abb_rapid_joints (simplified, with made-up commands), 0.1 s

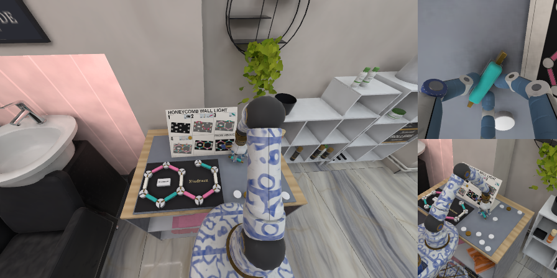R joints 2 37 -7 108 7 35 18, 507 -60 35, 1 0 -100, 85 -53 1, 21, tips 0 -19 147, 15 10 145, -15 10 146. Torso joints 504. Base. Head -4 47. Camera 20 145 748, 68 -5 -73, -7 -100 0
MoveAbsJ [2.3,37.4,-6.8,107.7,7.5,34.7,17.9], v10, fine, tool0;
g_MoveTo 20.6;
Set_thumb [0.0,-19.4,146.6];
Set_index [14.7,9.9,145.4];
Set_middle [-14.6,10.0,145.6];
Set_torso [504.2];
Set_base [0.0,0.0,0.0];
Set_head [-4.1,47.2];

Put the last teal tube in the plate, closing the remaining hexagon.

MoveAbsJ [0.2,34.1,-7.3,107.6,5.8,38.6,18.4], v150, fine, tool0;
g_MoveTo 6.1;
Set_thumb [0.0,-12.2,143.7];
Set_index [11.7,5.1,143.4];
Set_middle [-11.5,5.1,143.5];
Set_base [0.0,0.1,0.0];
Set_head [-4.2,47.1];
